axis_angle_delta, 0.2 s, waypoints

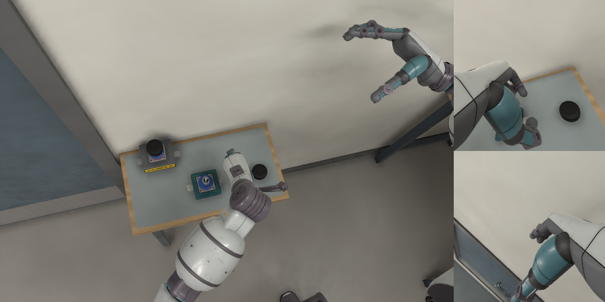R 569 -239 610, 16 99 -5, 96 -15 23, 119, tips 21 -14 152, 30 130 154, 6 130 155. L 588 2 113, 3 -16 -99, -100 3 -4, 32, tips 24 -22 136, 24 -94 137, 9 -54 93. Camera 341 266 1284, 27 -21 -94, -48 -88 6

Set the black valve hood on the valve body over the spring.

right position: 0.0 -0.1 0.0; thumb: 0.0 0.0 0.0; middle: 0.0 0.0 0.0
left position: -0.5 -4.4 -0.1; rotation: 0.84 0.10 -0.54 8.4; thumb: 0.0 0.0 0.1; index: 0.0 0.0 0.0; middle: 0.0 0.0 0.0
